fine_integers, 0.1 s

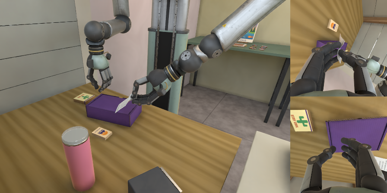R 354 -167 134, 1 0 -100, -3 100 0, 13, tips 0 -16 145, 23 15 146, 0 15 147, -23 15 147. L 424 39 153, 19 -75 -63, 18 -60 78, 0, tips 0 7 144, 23 -3 145, 0 -6 147, -23 -3 145. Base. Camera 986 282 464, -84 -31 -45, -35 94 2
35444,-16661,13358,-457,31326,6,1346,0,-1623,14509,2303,1503,14650,0,1493,14692,-2303,1512,14655,42449,3894,15296,22338,3047,1224,0,0,743,14383,2303,-297,14534,0,-645,14678,-2303,-296,14530,0,0,0

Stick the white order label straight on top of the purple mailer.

35460,-16650,13350,-456,31327,12,1347,0,-1640,14506,2303,1469,14700,0,1518,14707,-2303,1478,14705,39108,-191,15217,22165,1765,619,0,0,324,14245,2303,-197,14434,0,130,14361,-2303,-196,14430,6,3,1
